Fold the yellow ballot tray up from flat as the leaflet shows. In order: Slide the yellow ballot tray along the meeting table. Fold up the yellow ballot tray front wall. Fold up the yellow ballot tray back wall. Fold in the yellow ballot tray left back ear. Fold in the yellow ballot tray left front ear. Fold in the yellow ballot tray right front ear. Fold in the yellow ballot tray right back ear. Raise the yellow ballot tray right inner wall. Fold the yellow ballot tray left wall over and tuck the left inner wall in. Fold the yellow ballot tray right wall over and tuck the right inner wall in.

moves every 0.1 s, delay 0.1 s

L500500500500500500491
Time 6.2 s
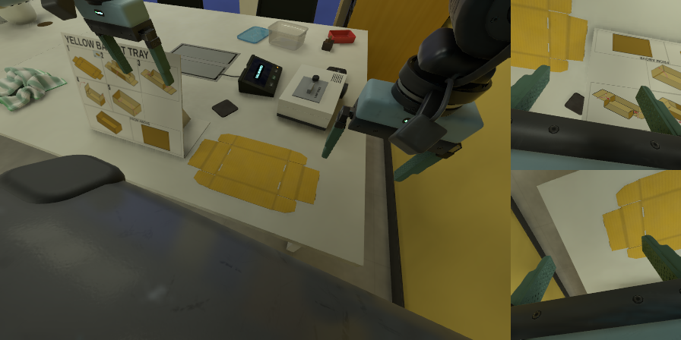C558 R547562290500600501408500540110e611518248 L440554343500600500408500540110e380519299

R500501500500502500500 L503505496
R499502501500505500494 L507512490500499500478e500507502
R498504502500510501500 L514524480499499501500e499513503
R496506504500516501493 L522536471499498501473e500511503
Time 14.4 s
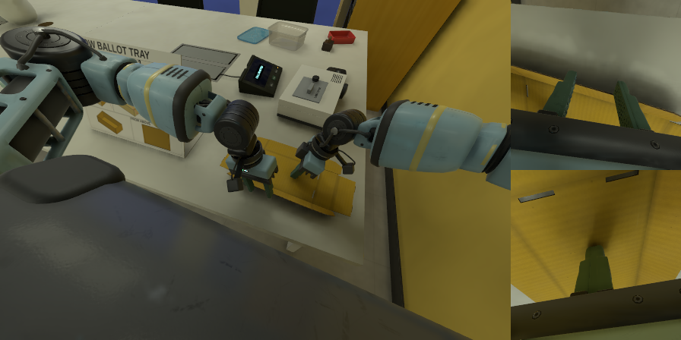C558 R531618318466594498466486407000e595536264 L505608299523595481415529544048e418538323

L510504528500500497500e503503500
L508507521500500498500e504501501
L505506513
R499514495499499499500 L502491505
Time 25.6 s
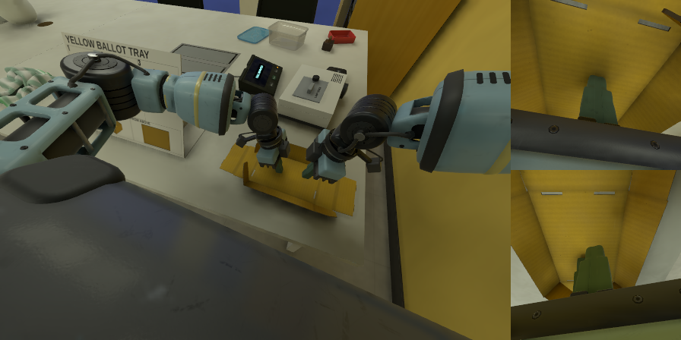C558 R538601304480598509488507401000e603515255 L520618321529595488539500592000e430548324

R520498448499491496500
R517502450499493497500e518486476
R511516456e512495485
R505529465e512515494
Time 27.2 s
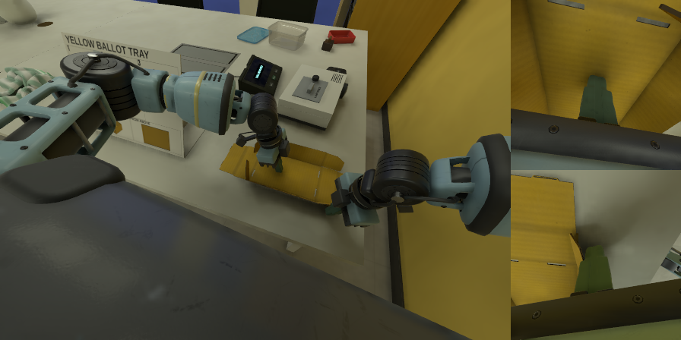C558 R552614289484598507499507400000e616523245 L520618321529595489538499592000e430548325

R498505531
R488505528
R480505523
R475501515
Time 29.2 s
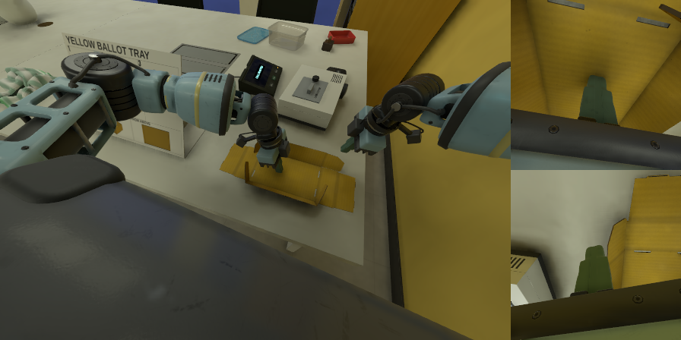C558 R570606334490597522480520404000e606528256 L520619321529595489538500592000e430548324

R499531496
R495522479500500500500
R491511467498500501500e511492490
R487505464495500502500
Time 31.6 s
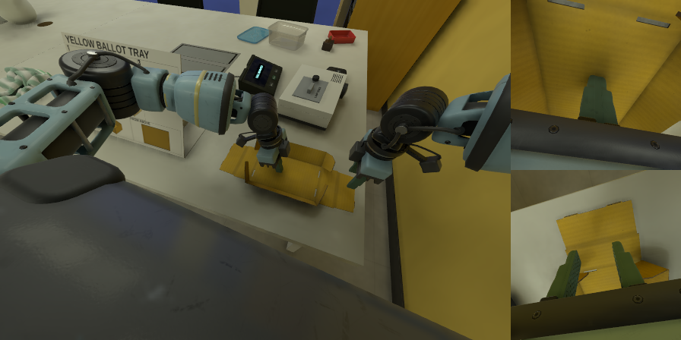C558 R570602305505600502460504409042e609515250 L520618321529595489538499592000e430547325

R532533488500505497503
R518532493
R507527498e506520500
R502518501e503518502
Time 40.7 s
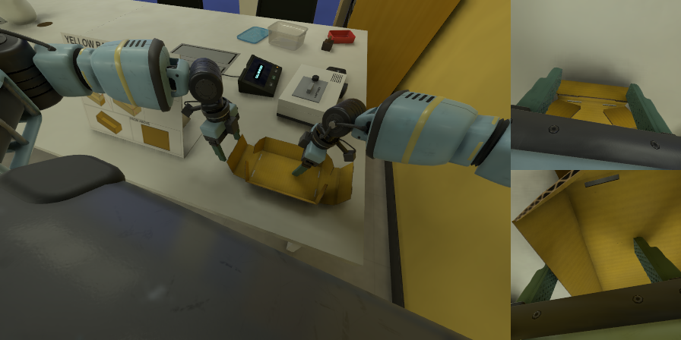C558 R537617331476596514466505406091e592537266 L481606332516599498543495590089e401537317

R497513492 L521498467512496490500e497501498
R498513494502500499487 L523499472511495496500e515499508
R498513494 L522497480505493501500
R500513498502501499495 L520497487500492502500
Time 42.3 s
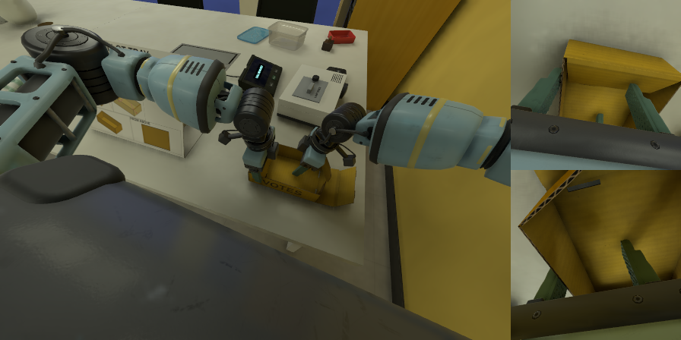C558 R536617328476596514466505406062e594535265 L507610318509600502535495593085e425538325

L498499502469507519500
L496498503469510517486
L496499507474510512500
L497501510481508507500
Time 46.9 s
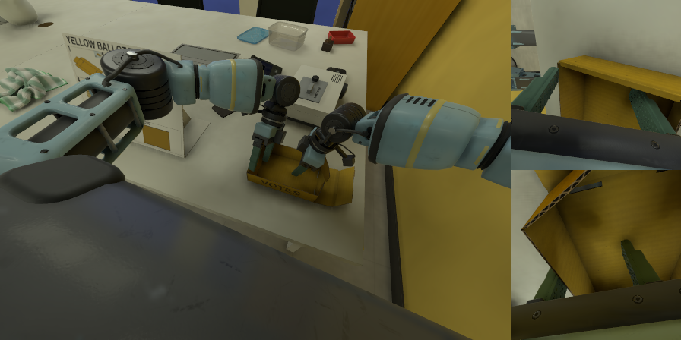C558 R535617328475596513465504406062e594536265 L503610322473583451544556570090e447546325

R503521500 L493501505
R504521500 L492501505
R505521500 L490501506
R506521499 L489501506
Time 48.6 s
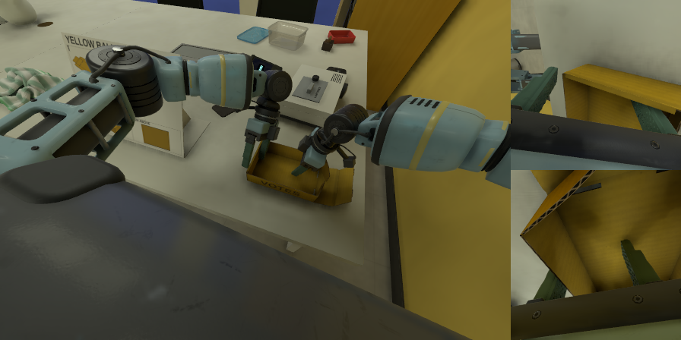C558 R535617328472595514465504407062e595536264 L499608323476583449547556568092e442545325

R509520498 L493502507503497504484
L494504506
R509519499 L494507505
R509518499 L494512505505498504500
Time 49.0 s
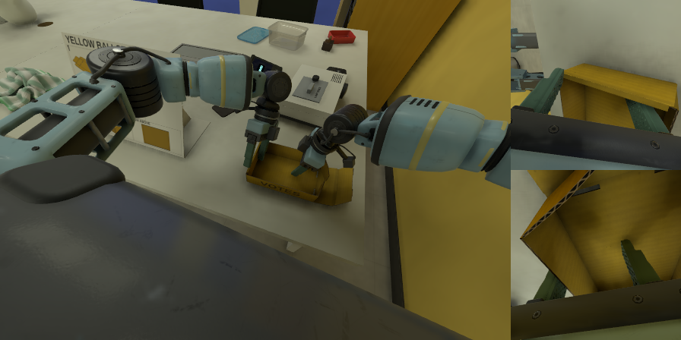C558 R535617328472595514464504407062e595537264 L499609323476583450547555569077e442546325

R508517499 L494516504506498503500
L493516504505498502500
R508516499 L493516504505498502500
hold
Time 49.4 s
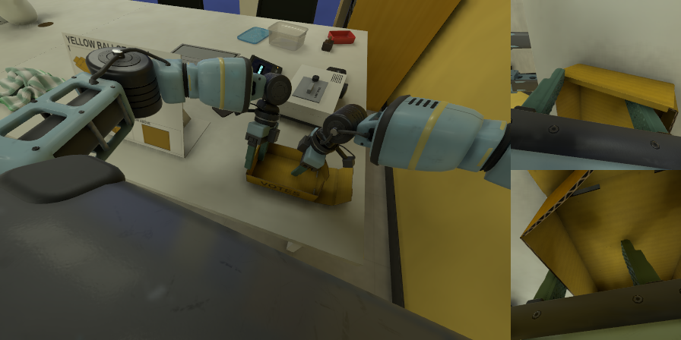C558 R535617328473595515464504407062e595537265 L500611323478586453546552572076e441546325

hold
R504513501 L497513502
R501510502 L500509501
R500504502 L502502500e500494500
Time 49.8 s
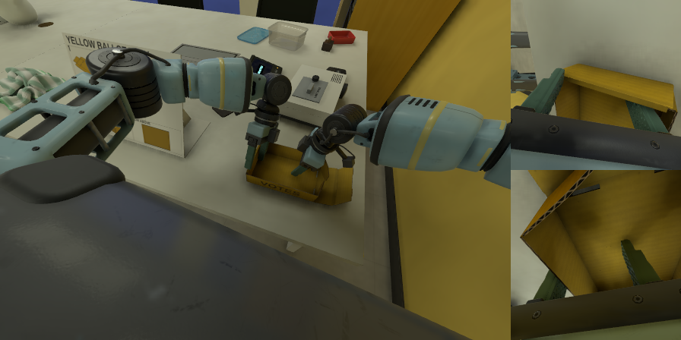C558 R535617328473595514464504407062e594536265 L500611323477586454545552573077e442546325

R501496502502499497506 L503496499504499500494
R503476504 L507493498505497498500
R505458503502500499511 L511493498506495495479
R508457496501499499500 L516497497508492490500
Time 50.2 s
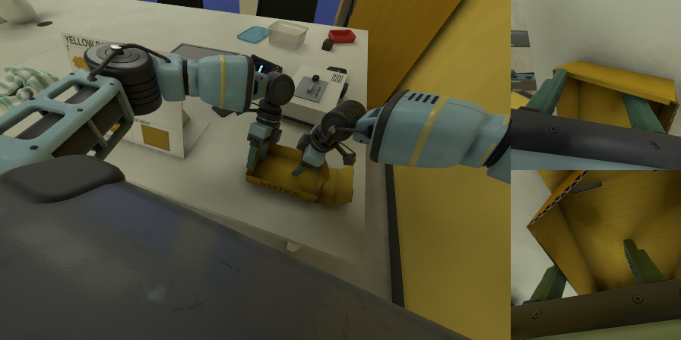C558 R535613328476596515465506406068e594533264 L501610322477587456544549575071e442544324

R513469486499497499509 L520502497510489486478
R522481467498493498500 L522506499511489484500
R532491449497490497505e534483470 L521508501512490484475
R543496442496489497500 L521510503513492483500e482503499
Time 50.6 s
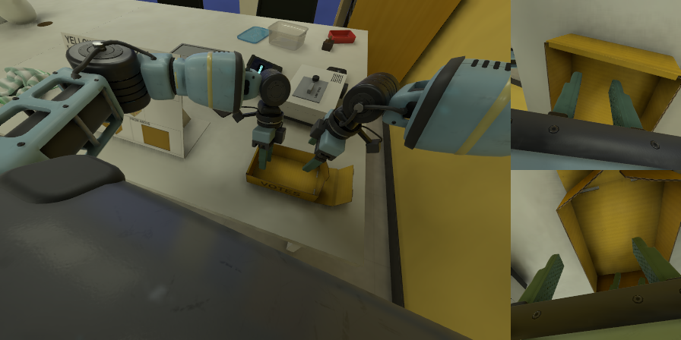C558 R541599321477597513470506405088e602524258 L509610321500595468540530587035e435544325

R551497444496490497500 L520511504513493483485e485502499
R557502457497494498500 L517510504511495486500
R558510471 L513511502507497490495
R540523484499499500500 L508513502504498494500
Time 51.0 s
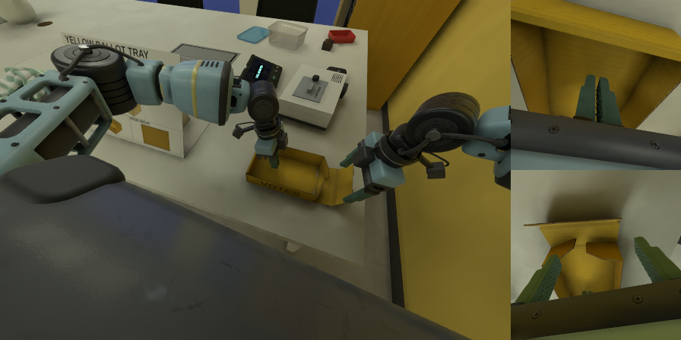C558 R565598298480598506483503401093e623521234 L518614323526596488534503594000e428546324

R519535492 L503516500
R503536499 L501514500500500500500
R497529501 L500511500
R497517501 L500512500
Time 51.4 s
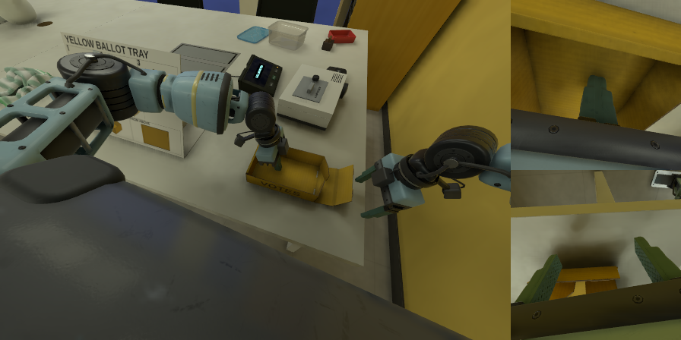C558 R573611295480598506484503401093e624528234 L520618323530595490533499594000e429548324

hold
L500512500
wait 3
R501501502
R501501503
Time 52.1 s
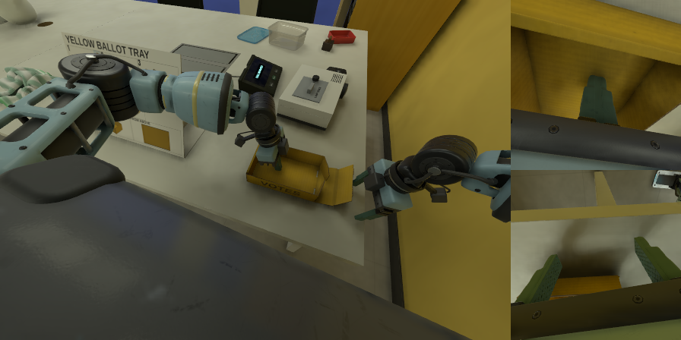C558 R572614295481598506484503401093e624529235 L520618323530595490533499594000e429548324

hold
R501501502
hold
hold
R494501502e496497506
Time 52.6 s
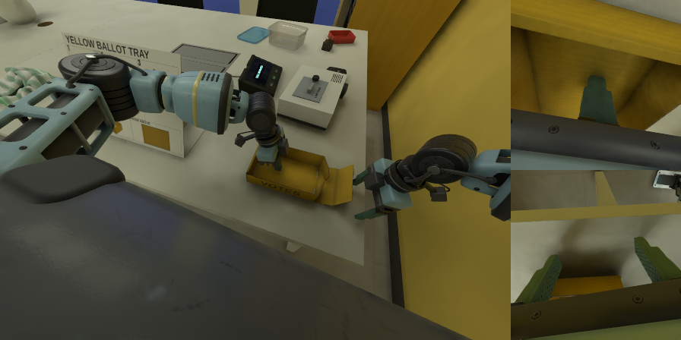C558 R572614296480598506484503401093e624529235 L520618323530595490533499594000e429548324

R488501504 L499513499
R484501506
R484501506 L499513498
R487498505
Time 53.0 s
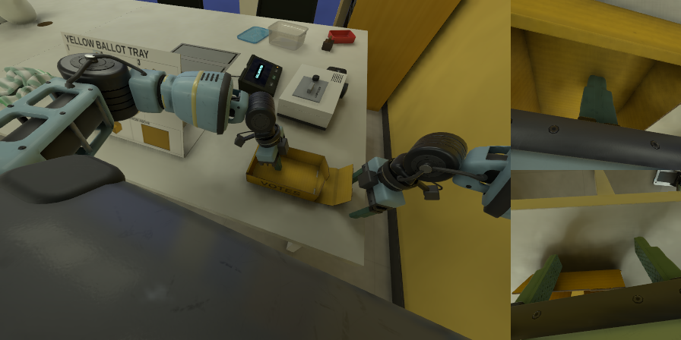C558 R568613297480598506484503401093e622528238 L520618323530595491533499594000e429548324

R492493504
R494489503
R493487504
R491487505
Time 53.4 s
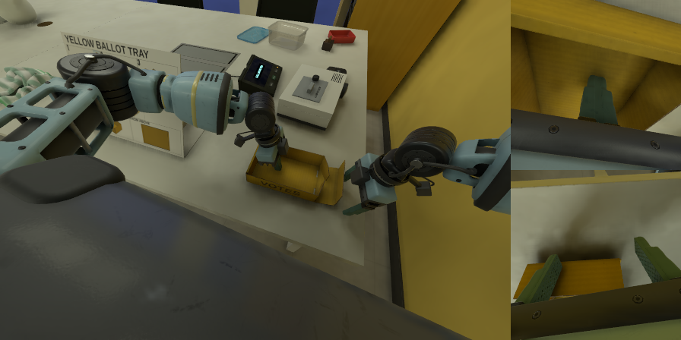C558 R564611298481598505483502401093e620527241 L520618323530595491533499594000e428548324

R490488505
R490490504
R491493504
R495497503
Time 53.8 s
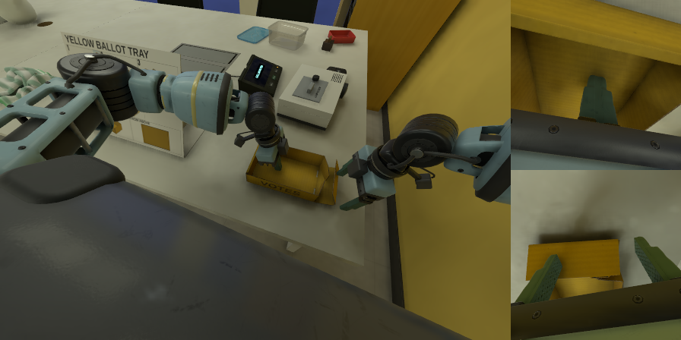C558 R560606299481598506484502401093e618524243 L520618323530595491533499594000e428548324

hold
hold
R501494502500500500496
R501487504500500499485
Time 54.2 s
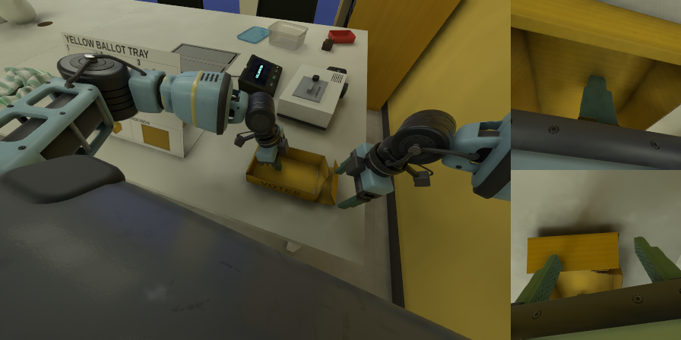C558 R558605300481598506484503401093e617524243 L520618323530595491533499594000e428548324

R501486506
R502489509500500499474
R504495515500501499500e493495507
R504499521499502499461
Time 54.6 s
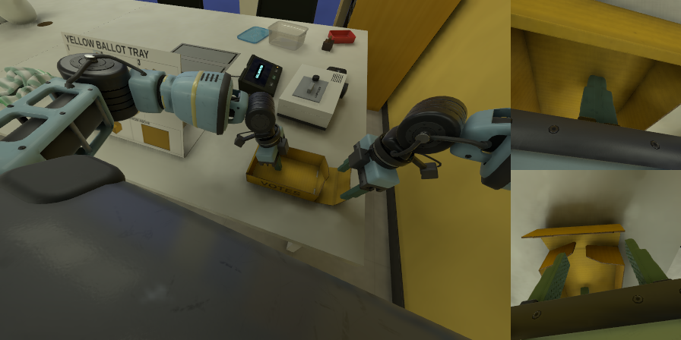C558 R559599303482598506483503401057e616521245 L520618323530595491533499594000e429548324

R505502525499502499500
R505505525499502499470
R505510523
R504516519500501500489
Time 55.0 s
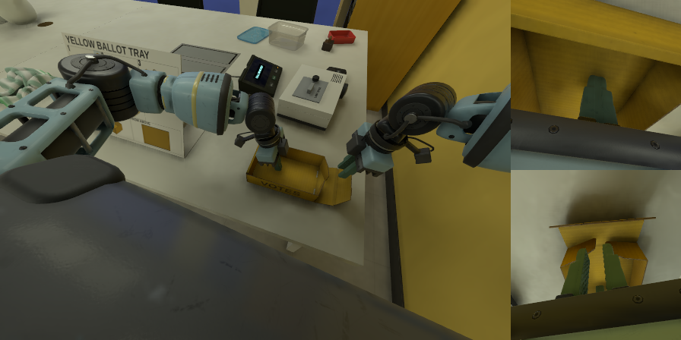C558 R561600313484599505481502402006e611524250 L520618323530595491533499594000e429548324

R503523513
R501526509
R499524505
R496520502
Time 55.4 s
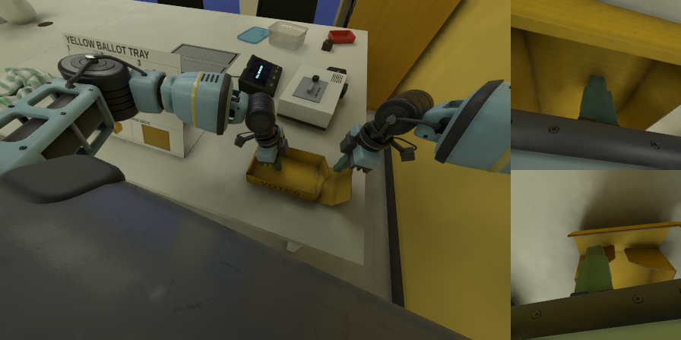C558 R561610318483598505480502402000e609530254 L520618323530595491533499594000e429548324

R489513500
R481506499
R476502502
R475502506
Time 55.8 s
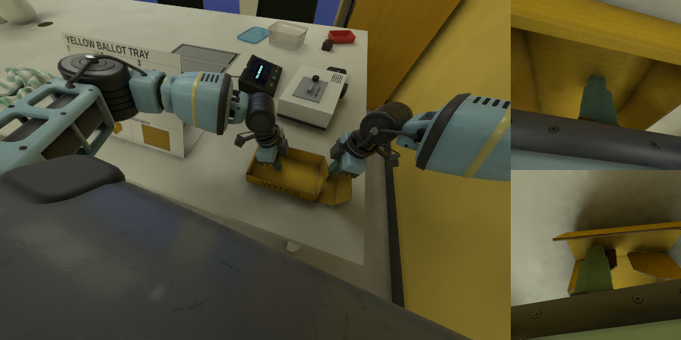C558 R555614317484598505480502402000e605532257 L520618323530595491533499594000e429548324

R478503512
R481503516
R487502516
R492498514
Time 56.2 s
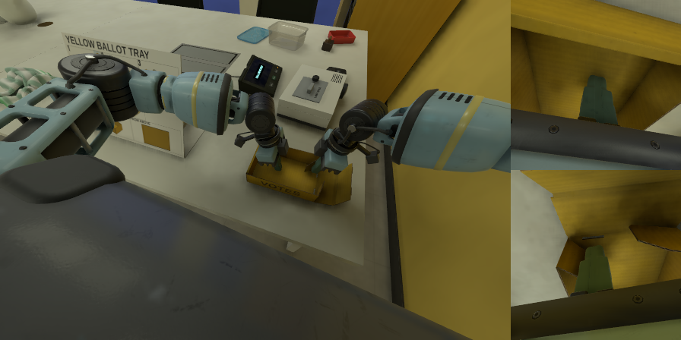C558 R546615322484599505480502402000e598534263 L520618323530595491533499594000e429548324

R497483506
R500468496500500500510e505476494
R506465488501499500509
R512471483501499500533
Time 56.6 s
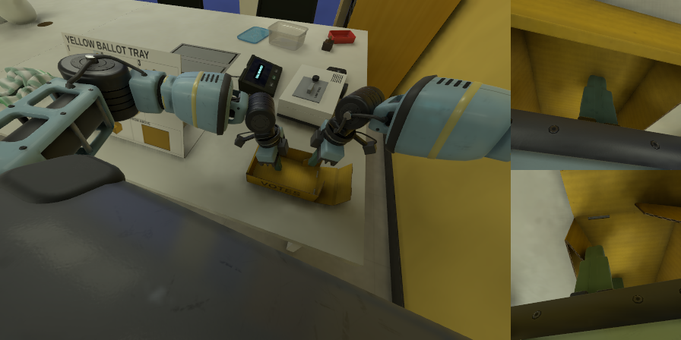C558 R545606323484598506480502402006e599526261 L520619323530595491533499594000e429548324

R523480477500499501500
R531485473500499502540
R534493471500499502530
R532499470499499501540
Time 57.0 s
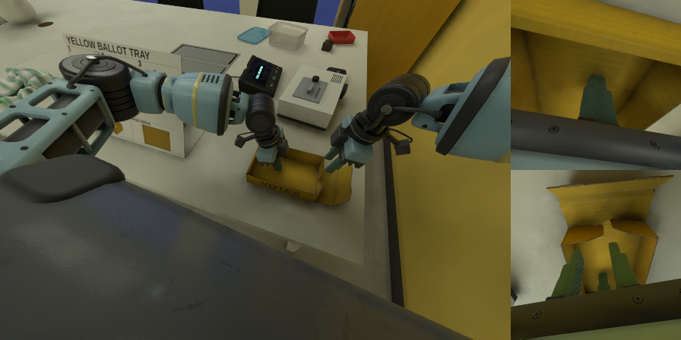C558 R554598314482598507481503402041e609522252 L520619323530595491533499594000e429548324

R531502469499499501500
R530504469499499501524
R525506474
R517509482
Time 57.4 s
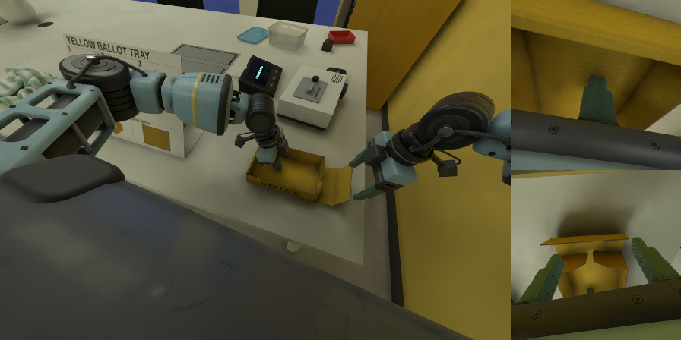C558 R567598300481598506483503402093e621522237 L520619323530595491533499594000e429548324

R509524491500499500500e505508494
R503539498e500515505
R496541502e496517513
R493533504
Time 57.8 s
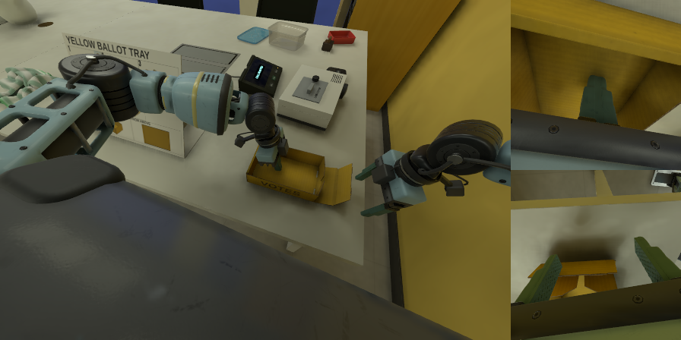C558 R572607295480598506484503401093e624526234 L520619323530595491533499594000e429548324

R495519503
R498507502
hold
hold
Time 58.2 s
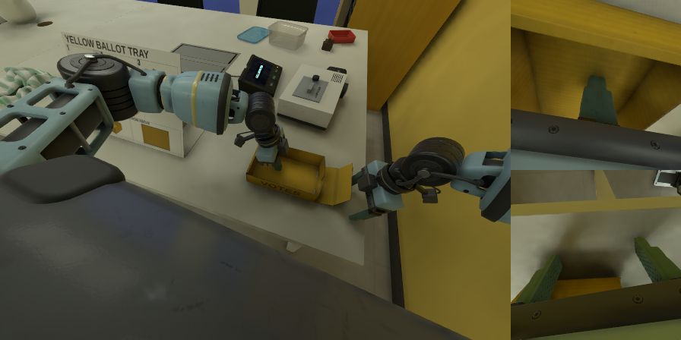C558 R569616296481598506484503401093e623530237 L520618323530595491533499594000e429548324

R496501502498500501500
R491502504497500501500
R487502506497500501500
R486501506497500501500
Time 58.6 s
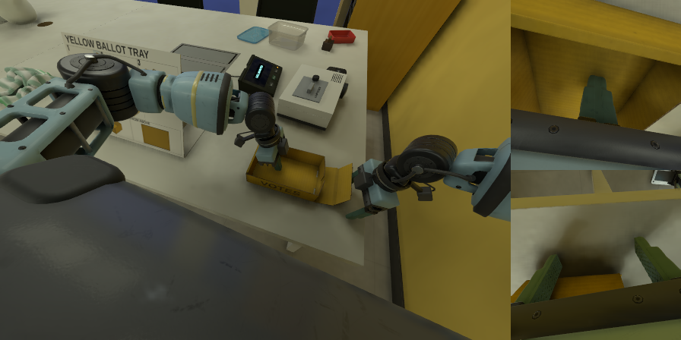C558 R567616297480598504484500401093e621530239 L520618323530595491533499594000e428548324

R488497505
R492493504
R493490504
R492489504
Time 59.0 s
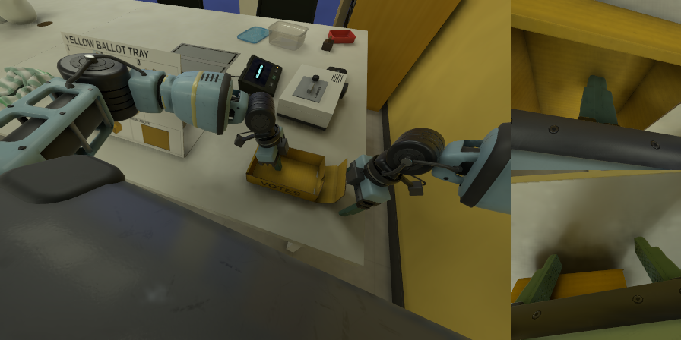C558 R562614298479598502484498401093e619530243 L520618323530595491533499594000e429548324

R489490505
R486491506
R483493507
R483494507
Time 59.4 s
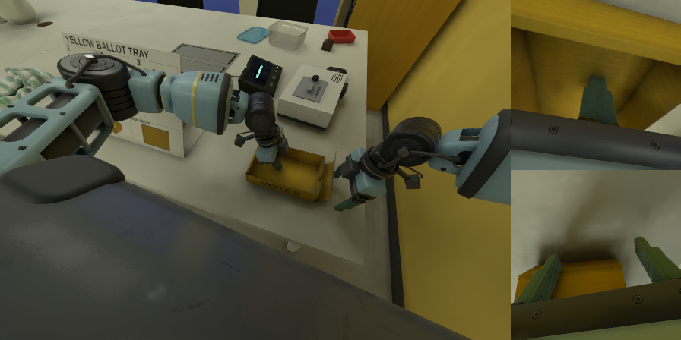C558 R557609300479598502483498401093e616528245 L520618323530595491533499594000e428548324

R486492506
R490489505
R493487504501500499500
R495488503501500498500
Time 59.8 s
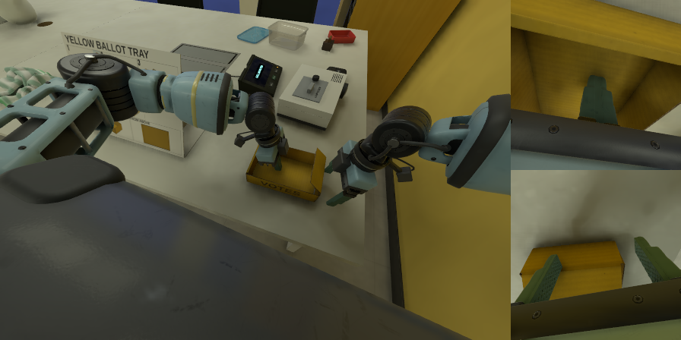C558 R551605302479598502483498401093e613526249 L520618323530595491533499594000e428548324

R491491504502499498500
R487496506503499497500
R486502506e487494511
R486506507499500500495
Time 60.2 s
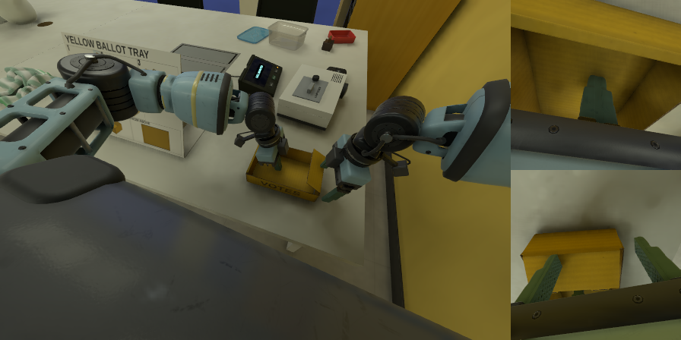C558 R546603304484599505484502401093e608522252 L520618323530595491533499594000e429548324

R486508508493500501500
R487509508487500501492
R490510508480499501500
R494510507475498501500
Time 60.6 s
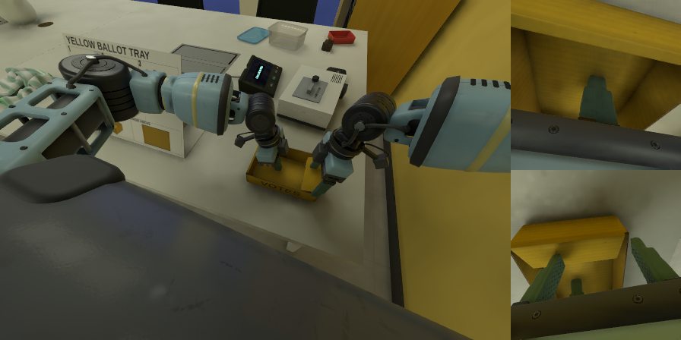C558 R541605307483598492484489402085e603525258 L520619323530595491533499594000e429548324

R497508506475497500500
R500507504478497499500
R503507502481496498500
R505506502484496498505
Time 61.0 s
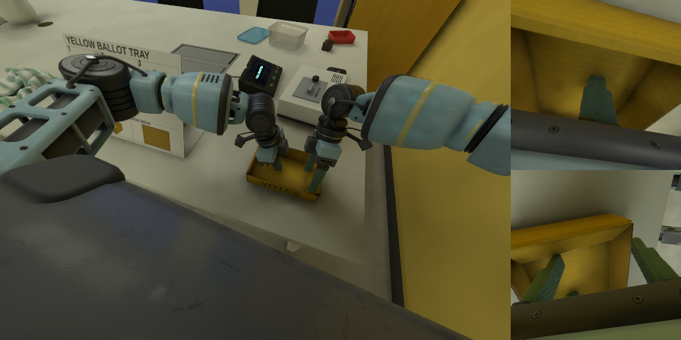C558 R541609309485588455488453412085e585537269 L520619323530595491533499594000e429548324

R506505502489498498500
R506503501494500498500
R505502501497500498500
hold
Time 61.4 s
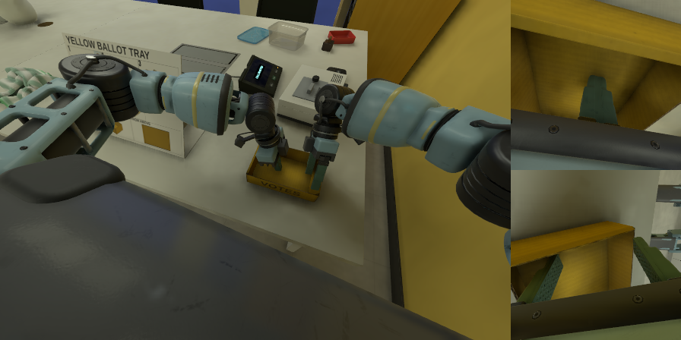C558 R542610309488583445488444418090e578542272 L520619323530595491533499594000e429548324

hold
hold
hold
hold
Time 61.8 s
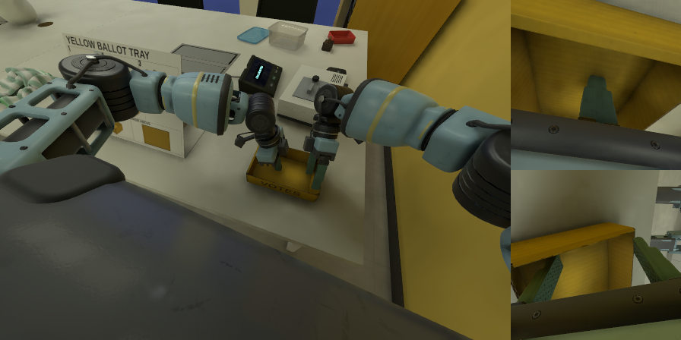C558 R542610309488583445488444418090e578542272 L520619323530595491533499594000e429548324

R503501500 L498515498
R505501499 L498517498
R506501499 L497518499
R507501500
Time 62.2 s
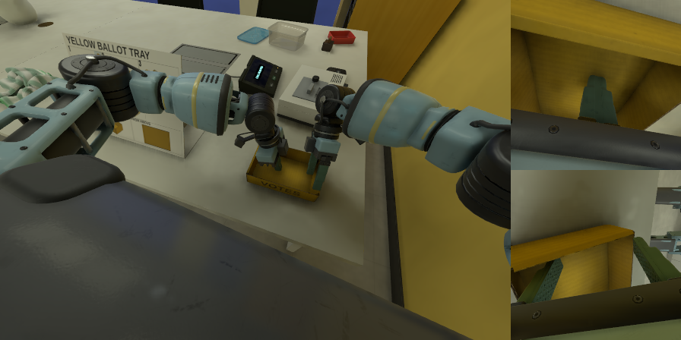C558 R543610308488583445488444418090e579542272 L520619323531595491533498594000e429548324

R507500500 L496518499
R507499499 L495518499
R508498499 L494518500
R508497499 L493518500
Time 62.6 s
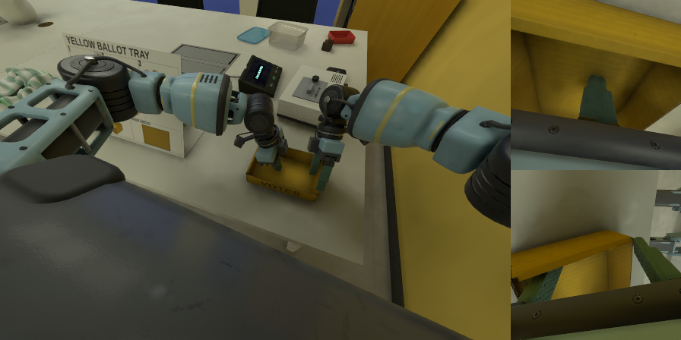C558 R545609308488583445489444418091e581541271 L520619323531595491533498594000e428549324

R508496499 L492518501
R507496499 L491518501
R508495500
R509495500
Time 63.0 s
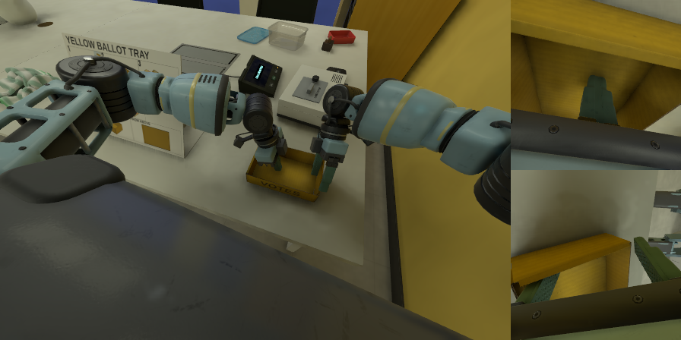C558 R546609307487583445490444418092e583540270 L520619323533594490533498594000e427549324

R509495500499502497500 L490519501
R510494500
hold
R510495501499502495490 L489519502
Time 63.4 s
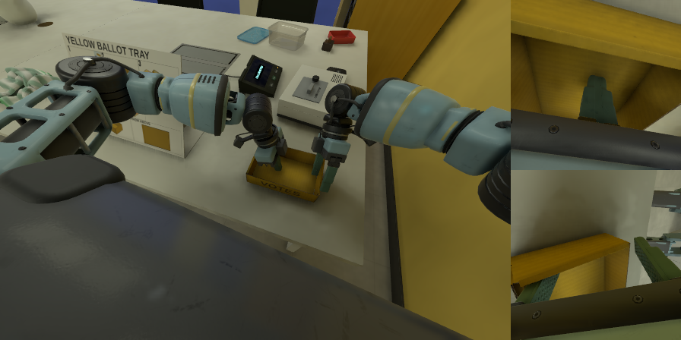C558 R547608307485582445491444418093e584540270 L520618323533594490533498594000e427549324

R509498501 L490519502
R508501502500502495486
R507503502 L490518502
R506505502500502495500 L490517503
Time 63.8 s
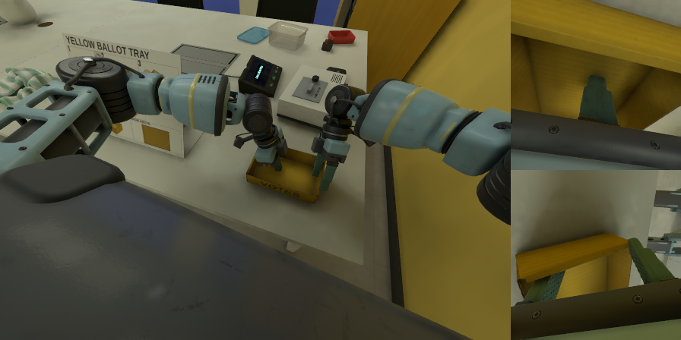C558 R547609307486583446491444417079e584540270 L520619323533594490534499594000e427549324

R506509501502501494500 L491516503
R506513500503501495500 L491515502
R506515500503501495500 L492514502
R506516500503501495500
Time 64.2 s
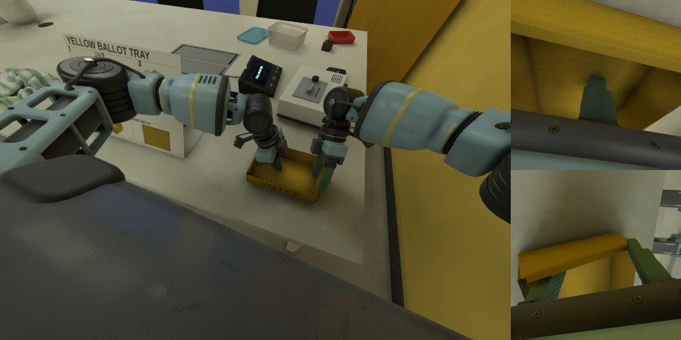C558 R547610308487585449489448416077e584540270 L520619323533594490533498594000e427549324

hold
R505514499
hold
hold
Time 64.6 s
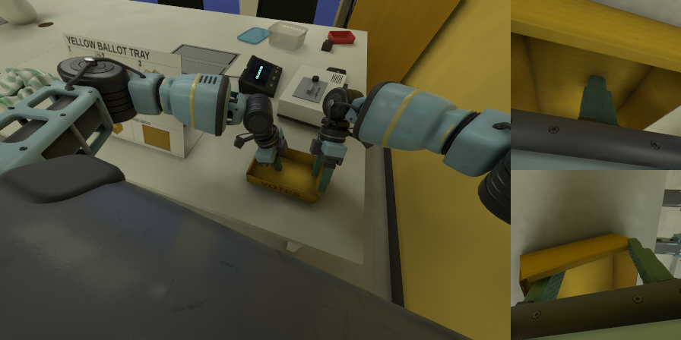C558 R547611308488585449488448415079e584540270 L520619323533594490533498594000e427549324

R503511500 L495511501
R500508501 L497508500
R498502502 L498507500
R496493502505501497500 L498504500499500503510
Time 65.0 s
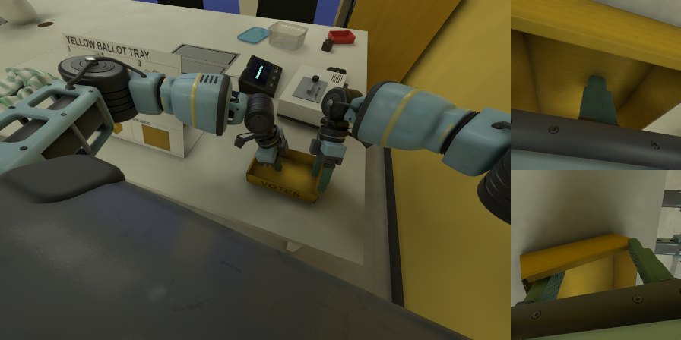C558 R547611308489585449487448416079e584540270 L520619323531595490533499594000e428549324

R493480501512505495500 L498497500500500502508
R492469499519508494505 L497487500500500501518
R497464494521506495500 L496470501e494482501
R504463490519502496511 L494459502500500501531
